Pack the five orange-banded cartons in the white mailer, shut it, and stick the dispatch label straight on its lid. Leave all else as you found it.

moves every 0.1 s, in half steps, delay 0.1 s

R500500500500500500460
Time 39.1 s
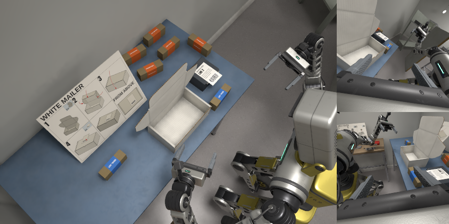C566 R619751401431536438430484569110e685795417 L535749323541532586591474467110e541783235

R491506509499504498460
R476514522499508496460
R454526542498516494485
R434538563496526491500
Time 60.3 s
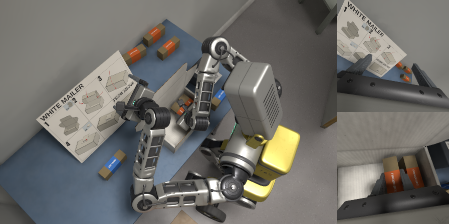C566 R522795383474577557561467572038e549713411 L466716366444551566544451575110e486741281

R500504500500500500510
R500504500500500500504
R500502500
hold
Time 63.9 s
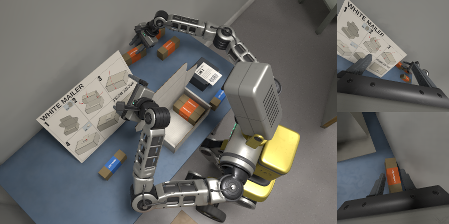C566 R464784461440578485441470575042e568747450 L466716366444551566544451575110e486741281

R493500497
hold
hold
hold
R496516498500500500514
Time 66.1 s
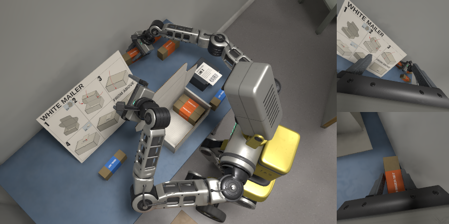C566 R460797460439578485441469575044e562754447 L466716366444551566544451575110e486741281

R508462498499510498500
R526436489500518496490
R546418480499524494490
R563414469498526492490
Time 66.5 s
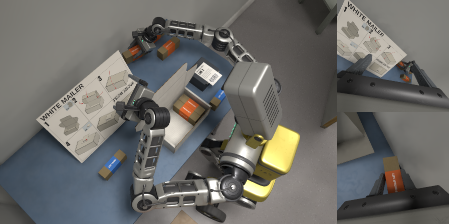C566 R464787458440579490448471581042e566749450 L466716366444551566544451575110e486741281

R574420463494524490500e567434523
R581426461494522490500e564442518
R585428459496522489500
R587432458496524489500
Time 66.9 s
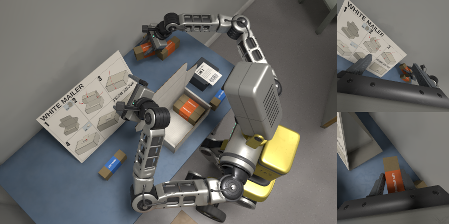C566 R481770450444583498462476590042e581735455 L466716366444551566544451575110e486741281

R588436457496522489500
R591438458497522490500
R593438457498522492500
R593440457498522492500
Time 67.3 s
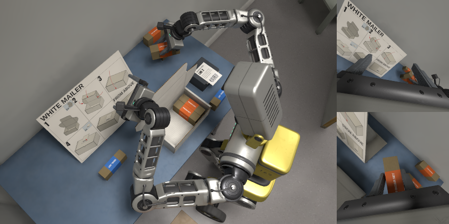C566 R500756441450586506478481595042e593728457 L466716366445551566544451575110e486741281

R593440457498524492500e544468492
R596444457498526492500e543468491
R596446454499526494500e541472490
R598452453500526496500e537472487
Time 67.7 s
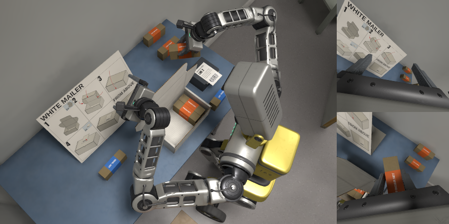C566 R518745433455588513493482598042e604721456 L466716366444551566544451575110e486741281

R599460451502530496500e533470485
R597476447506534499500e528468481
R590494444509536499500e520466479
R569526443510538501500e505462476
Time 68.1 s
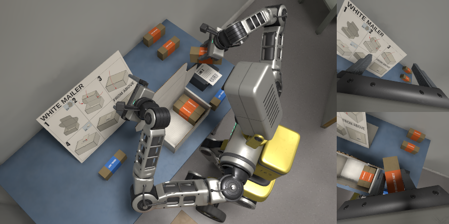C566 R540737422460588525515480597042e612715453 L466716366444551566544451575110e486741281

R545554443511538503500
R516578444511536503500
R490588443512532505500
R467584441510526506500
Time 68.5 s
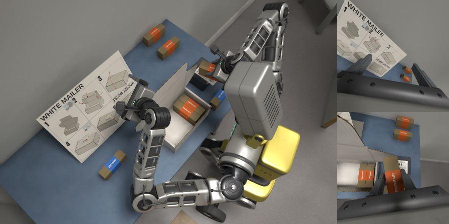C566 R550750409468584545545472585042e608706447 L466716366444551566544451575110e486741281

R450574435508520505500e381450413
R435562429505516504500e379464402
R427548427505512504500
R420530424504508502500
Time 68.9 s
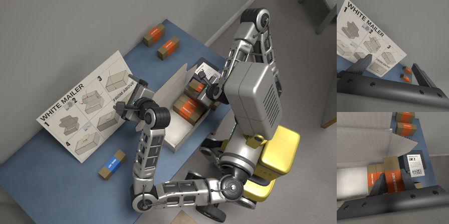C566 R538766394473579555558468575042e583695428 L466716366444551566544451575110e486741281

R418516421502506503500
R422504428
R434498439
R451496457
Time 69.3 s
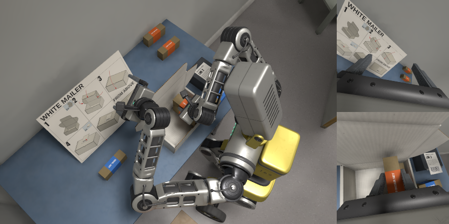C566 R522769378474577558562467572042e564696408 L466716365444551566544451575110e486741281

R468494473
R483494487
hold
hold
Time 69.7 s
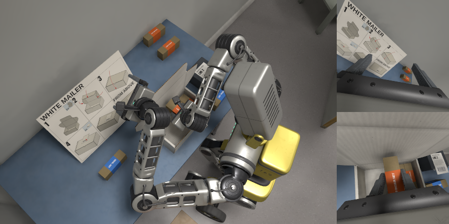C566 R516769373474578557561468572042e559698402 L466716366444551566544451575110e486741281

hold
R500516500
R498536501
R496552505
R496562505
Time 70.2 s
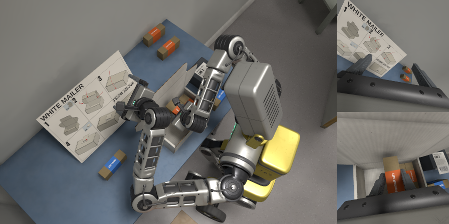C566 R516772373474578557561468572042e558700401 L466716366444551566544451575110e486741281

R499564505
R500562507
R501554506
R503546505e487514487
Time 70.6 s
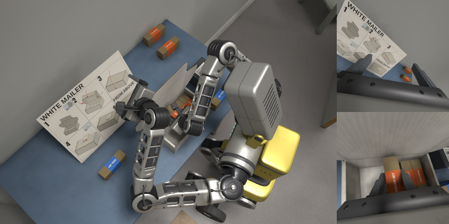C566 R515784374474578557561468572042e552705400 L466716366444551566544451575110e486741281

R504532502e491510489
R504520502
R501512502
R501508502
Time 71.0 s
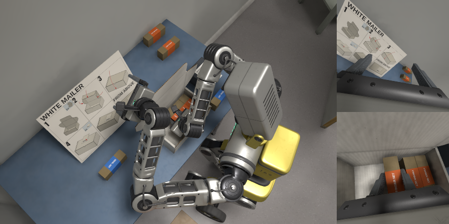C566 R516794375474578557561468572042e550708398 L466716365444551566544451575110e486741281

hold
hold
hold
R500500500502500499510
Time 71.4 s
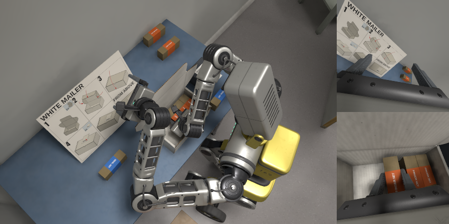C566 R516795376474578557561468572042e550708398 L466716366444551566544451575110e486741281

R500500500502500499504
R499496498
R497486495
R493472492
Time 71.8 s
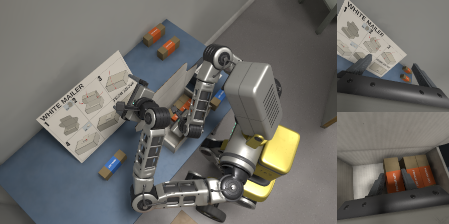C566 R516794375474577558561467572046e549708398 L466716366444551566544451575110e486741281

R491460489
R498446497497490499500
R512432509492474498500
R533424529488466495500
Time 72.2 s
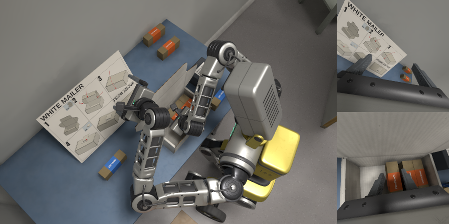C566 R515784374471579555557468576046e553705400 L466716365444551566544451575110e486741281

R552422548486466492500
R562424561488468491500
R562428570489472490500
R559432576489472490500
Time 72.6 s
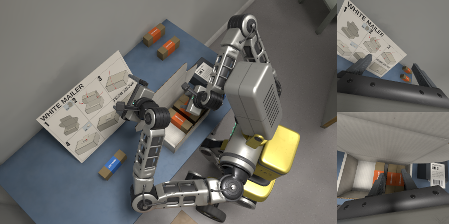C566 R526767385463585538534474590046e572698424 L466716366444551566544451575110e486741281

R556434583488472491500e628546606
R547438591489470493500e624564591
R532444597489466493500e610578576
R513454604487462494500e590586558
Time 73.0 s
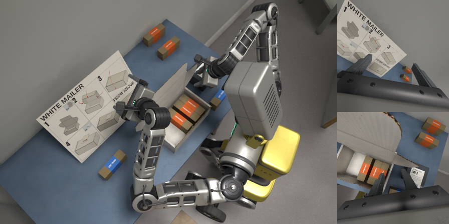C566 R537753404461590521510481598046e599708448 L466716366444551566544451575110e486741281

R493468609486458497500e567582542
R472486610488456500500
R457506607488456503500
R448528601490460506500
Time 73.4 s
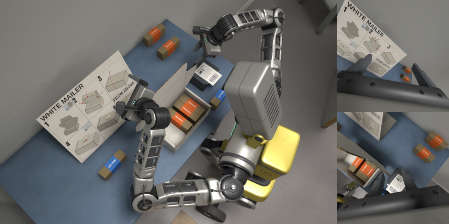C566 R534747428459591499478492597046e614726458 L466716366444551566544451575110e486741281

R442544595491464508500
R441558589492466510500
R442568583492468510500
R444576578492470510500e466520506
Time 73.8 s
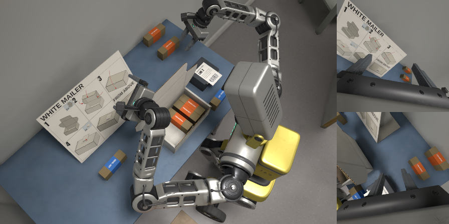C566 R522757448457588479453497588046e613735461 L466716365444551566544451575110e486741281

R444580575492472510500
R448580573493472509500
R451582571494474506500
R460570558495478503500
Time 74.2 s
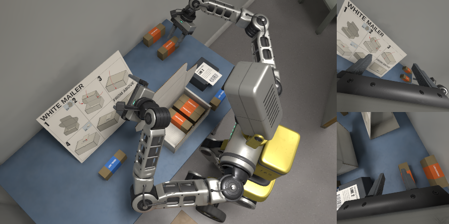C566 R512772463457584466437499577046e604740462 L466716366444551566544451575110e486741281

R471552541497484502500
R481530523498492501500
R492514510500496500500
hold
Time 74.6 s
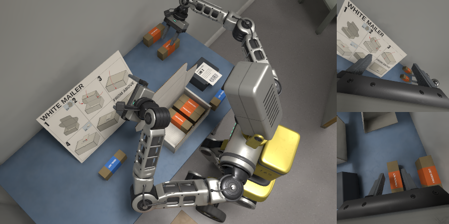C566 R506784473461582458427501569046e590744460 L466716366444551566544451575110e486741281

hold
hold
hold
R503504501500500500520
R507510503
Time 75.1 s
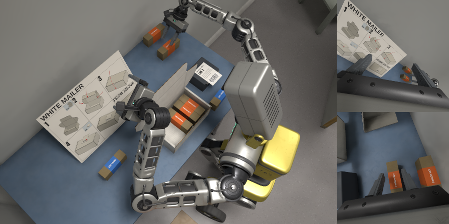C566 R506784473461582458427500568046e589745460 L466716366444551566544451575110e486741281

R504522500
R497532495
R494540494
R493542492
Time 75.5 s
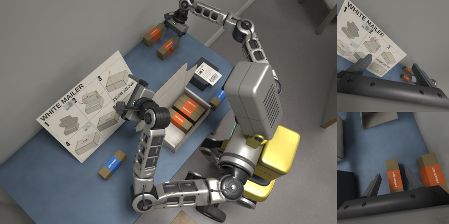C566 R506788473461582458427500568066e591746460 L466716366444551566544451575110e486741281

R494536494
R495526496
R499512498
R500504500
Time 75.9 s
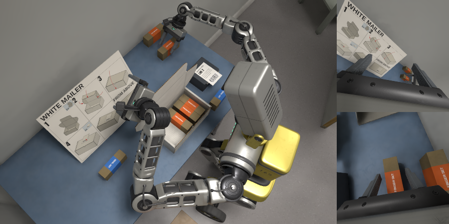C566 R505796471461582458427500568066e590750460 L466716366444551566544451575110e486741281

hold
hold
R500500500500500500460
R500500500500500500460
R500500500500500500460
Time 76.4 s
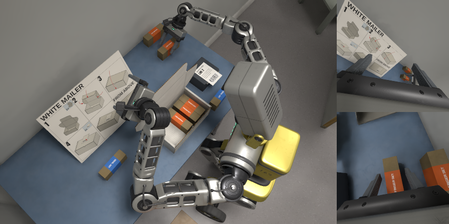C566 R505797471461582458427500568065e590750460 L466716366444551566544451575110e486741281

R500500500500500500461
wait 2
R500498500500502500500
R500490500503510501500
R502476499504518500500
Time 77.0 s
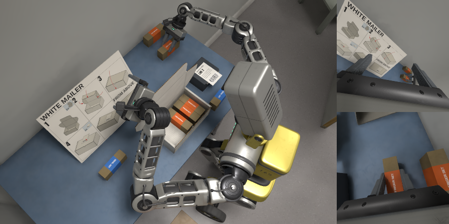C566 R505796471460582459428500569038e590750461 L466716366444551566544451575110e486741281

R511460491509530495500
R522446482511542491500
R534440471513546490500e567458502
R545440462511548487500
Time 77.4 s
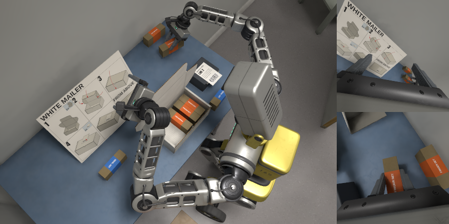C566 R508787469455586476448497585038e600745462 L466716366444551566544451575110e486741281

R558444449511548484500
R567446441512548481500
R574450437512550481500
R580456434512552481500
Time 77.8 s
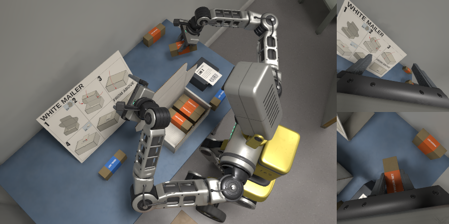C566 R522774457461592501482492598038e613738461 L466716366444551566544451575110e486741281

R585464431513552483500
R586470430514552485500e507468491
R584478427514552489500
R579484421516552493500
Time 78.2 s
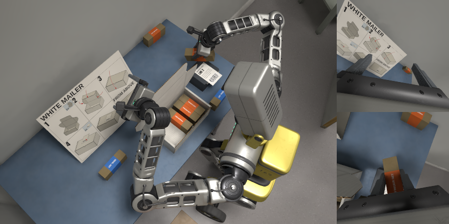C566 R540767442475594524520481596038e617733460 L466716366444551566544451575110e486741281

R567490416516550495500
R552494411515546498500e441426472
R528498402515540502500e414408453
R504500393516532504500e392400432
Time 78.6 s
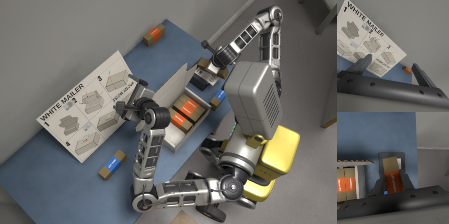C566 R553765424487590542552470580038e610721456 L466716366444551566544451575110e486741281

R477502390513522506500e380410411
R456502394510514508500e382428400
R441502398508508509500
R432504401506504510500
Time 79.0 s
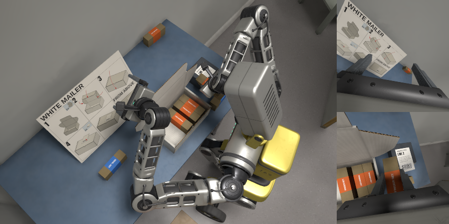C566 R548765404489584552565466568038e586702438 L466716366444551566544451575110e486741281

R424506403504500511500
R419506406503496510500
R415506411502492508500
R412508415502490508500
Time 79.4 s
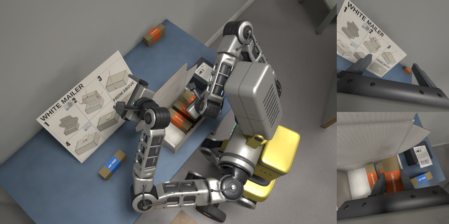C566 R530766381482580557568469566038e567697415 L466716366444551566544451575110e486741281

R410508423501488506500
R415510432500486504500
R433510449499488503500
R455508467498492501500
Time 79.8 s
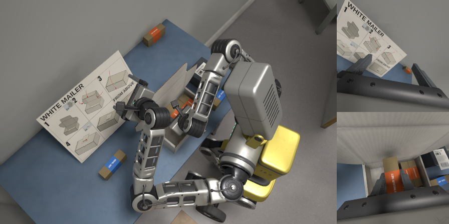C566 R512768366473578556564471571038e556701399 L466716365444551566544451575110e486741281

R477504481
hold
hold
hold
R497518499
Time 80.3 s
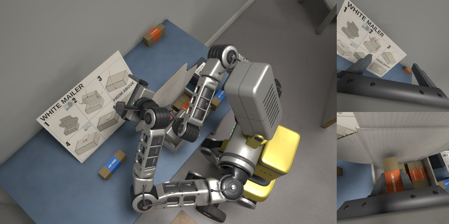C566 R508768363471578555563472573038e553703394 L466716366444551566544451575110e486741281

R494538501500498500500
R493554504
R497562507
R499564505
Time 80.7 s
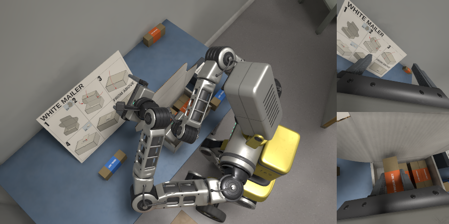C566 R507776363471578555562472573038e550706394 L466716366444551566544451575110e486741281

R500562504e485522490
R501552506e489516493
R503538505
R505526504
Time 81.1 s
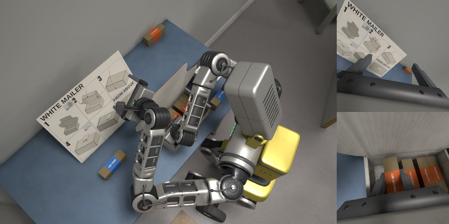C566 R506789364471578555562472573038e547711393 L466716365444551566544451575110e486741281

R505520504
R507510508
R511502514
R511500514
